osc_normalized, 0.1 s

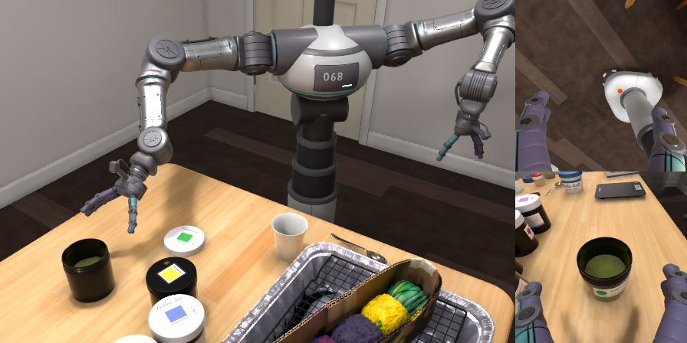R 418 -530 120, 67 -56 -49, -64 -77 0, 83, tips 0 -56 92, 8 55 93, -8 55 93. L 293 254 106, 0 0 -100, 0 -100 0, 83, tips 0 50 96, 8 -49 97, -8 -49 97. Camera 1142 -382 660, -83 15 -53, 18 98 0

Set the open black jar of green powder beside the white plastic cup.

[-0.001, 0.002, -0.039, 0.000, 0.000, 0.000, -1.00, 0.000, 0.000, 0.000, 0.000, 0.000, 0.000, 0.000, 0.000, 0.000, -0.003, 0.001, -0.041, 0.000, 0.000, 0.000, -1.00, 0.000, 0.000, 0.000, 0.000, 0.000, 0.000, 0.000, 0.000, 0.000]
